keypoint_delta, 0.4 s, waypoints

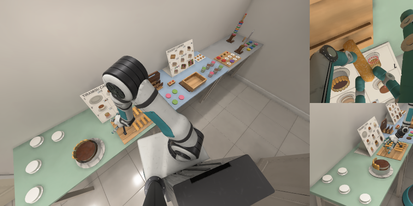R -306 801 341, -55 78 31, -67 -63 40, 40, tips 0 -26 145, 94 -31 143, 18 22 145, -19 22 145, -93 -30 143. Base. Camera 888, 0 84 54, 100 0 0

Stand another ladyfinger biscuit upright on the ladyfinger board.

R506535478439455523464438502t500499500i500500499m497499499r503500499l500499500 B500500500
